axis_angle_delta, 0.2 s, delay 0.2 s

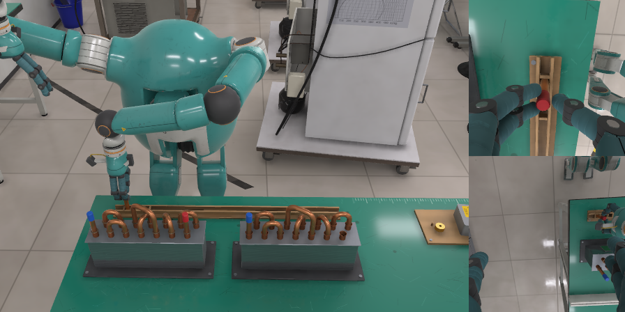R 336 -342 1201, 0 0 -100, 0 100 0, 126, tips 0 -75 146, 12 74 147, -12 74 147. L 358 -121 876, 1 1 -100, -100 1 -1, 11, tips 0 14 145, 12 -14 146, -12 -15 146. Base. Camera 1313 234 1748, -79 -3 -61, -3 100 -1

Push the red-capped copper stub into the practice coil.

left position: 0.0 0.0 0.0; gripper: 0.4; thumb: 0.0 -0.3 0.0; index: 0.0 0.5 0.0; middle: 0.0 0.5 0.0
base: 0.0 0.0 0.0
